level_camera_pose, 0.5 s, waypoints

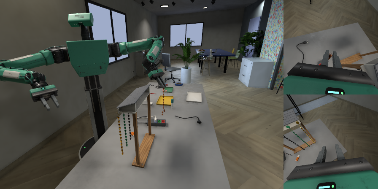R -454 286 651, 61 58 -54, -66 -1 -75, 32. L 135 303 956, 47 74 -49, -72 0 -70, 14. Base. Camera 1433, -2 35 94, 100 5 0
R386571413561558446434499425032 L534576489547574451428500430014 B500500500

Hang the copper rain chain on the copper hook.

L487576503543576451425500434008
